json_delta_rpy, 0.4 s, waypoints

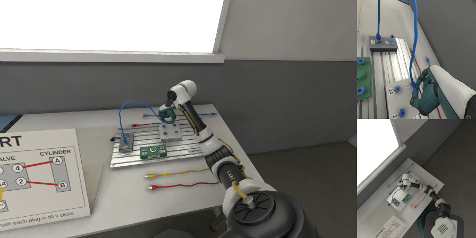R 530 -389 82, -18 4 -98, 95 26 -16, 4, tips 18 33 107, 18 59 109, 6 45 63, -10 42 56, -22 41 51. Base. Head -41 36. Camera 112 -62 565, 55 -53 -65, -65 -76 7

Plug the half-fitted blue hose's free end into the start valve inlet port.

{"arm": {"position": {"x": -28.3, "y": 88.2, "z": 16.6}, "rotation": {"roll": 25.0, "pitch": 5.3, "yaw": 9.3}, "grip": 0.00, "thumb": {"thumb_x": 2.0, "thumb_y": 22.5, "thumb_z": -14.6}, "index": {"index_x": 4.8, "index_y": -21.3, "index_z": -15.4}, "middle": {"middle_x": 0.0, "middle_y": -0.7, "middle_z": 0.8}, "ring": {"ring_x": -0.2, "ring_y": 0.3, "ring_z": -0.2}, "little": {"little_x": 0.7, "little_y": -0.6, "little_z": 0.5}}, "base": {"forward": 0.0, "left": -0.1, "turn_left": 0.0}}
